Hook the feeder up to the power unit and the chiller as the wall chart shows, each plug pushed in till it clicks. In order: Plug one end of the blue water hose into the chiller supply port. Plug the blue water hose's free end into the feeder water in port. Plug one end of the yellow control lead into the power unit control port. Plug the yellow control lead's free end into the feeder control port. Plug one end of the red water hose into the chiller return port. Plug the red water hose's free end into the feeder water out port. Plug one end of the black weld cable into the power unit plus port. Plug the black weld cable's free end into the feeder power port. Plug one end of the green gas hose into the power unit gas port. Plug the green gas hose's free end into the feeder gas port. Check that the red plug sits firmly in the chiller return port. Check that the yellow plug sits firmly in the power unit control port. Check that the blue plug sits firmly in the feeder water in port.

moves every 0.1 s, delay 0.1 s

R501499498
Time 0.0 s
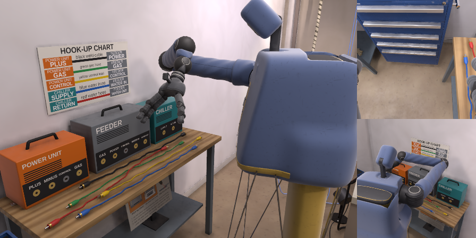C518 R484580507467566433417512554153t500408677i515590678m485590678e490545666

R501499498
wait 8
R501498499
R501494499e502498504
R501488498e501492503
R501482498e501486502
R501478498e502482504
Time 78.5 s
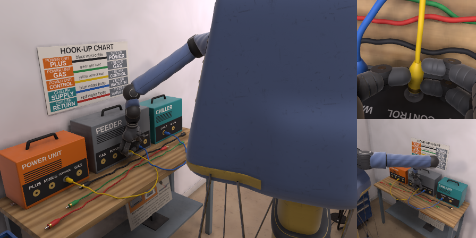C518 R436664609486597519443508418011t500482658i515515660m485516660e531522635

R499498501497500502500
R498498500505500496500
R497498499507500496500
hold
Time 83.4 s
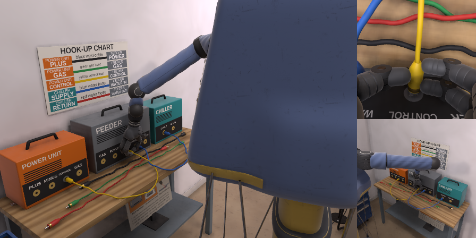C518 R435664609483597514443502418011t500482658i515515660m485515660e535523636

R499498500
hold
hold
R497498501
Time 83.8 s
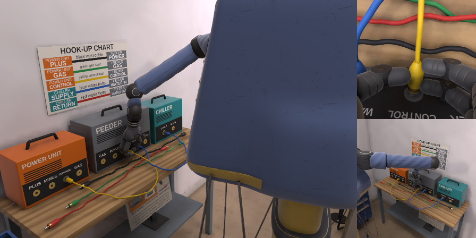C518 R435664609484597516443504418011t500482658i515515660m485516660e533523635

R495498503
R493498504
R491498505
R500499499500500500500
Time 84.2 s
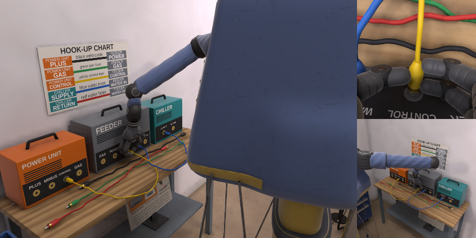C518 R435664609485598516443504418011t500482658i515515660m485515660e532523635

hold
R500499500
hold
hold
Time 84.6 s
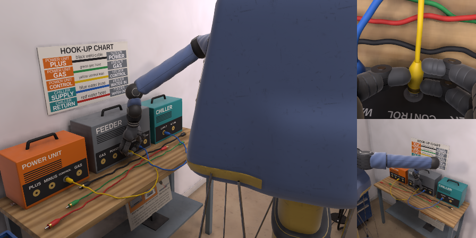C518 R435664609485598516443504418011t500482658i515515660m485515660e533523635

hold
hold
R500498499
R501498498
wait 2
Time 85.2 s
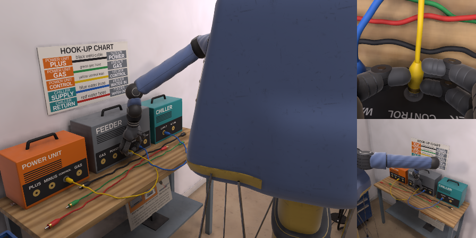C518 R435664609485598516443504418011t500482658i515515660m485515660e533523635

hold
hold
R502498498
hold
hold
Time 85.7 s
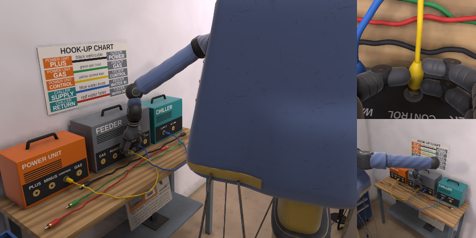C518 R436664609485598516443504418011t500482658i515515660m485515660e533523635

hold
R503499497
R505499495
R507498494
R507498494
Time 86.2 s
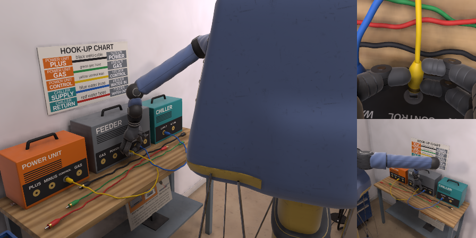C518 R437664608485598516443504418011t500482658i515515660m485515660e534523636

hold
hold
hold
hold
R500498500496501503500
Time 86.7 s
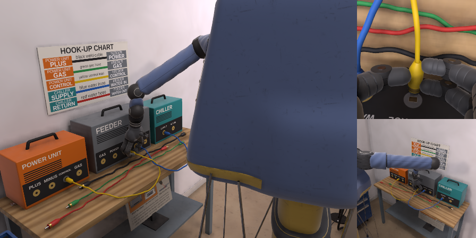C518 R438664607485598516443504418011t500482658i515515660m485515660e535523636

R499498501493501506500
R499497503491501507500
R497497502491500507500
R497498502494500505500
